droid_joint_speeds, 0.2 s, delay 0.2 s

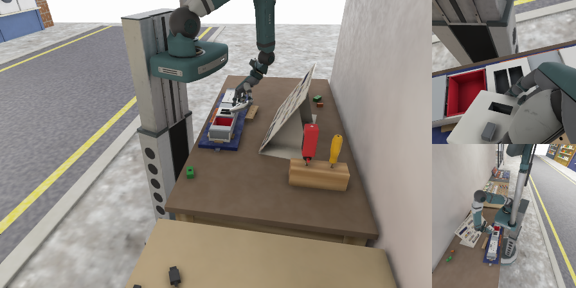R joints -60 55 118 43 -92, 207 184 122, 30 -69 -66, -88 8 -47, 57, tips 15 -1 125, 15 96 126, 6 45 63. Torso joints 865. Base. Camera 753 -895 688, -46 71 -54, 85 53 -3

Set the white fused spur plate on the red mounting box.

[-0.02, 0.21, 0.05, 0.11, -0.60, 0.56, 0.000, 0.000, 0.000, 0.000, 0.000, 0.000, 0.000, 0.000, 0.000, 0.000, 0.000, 0.000, 0.00]
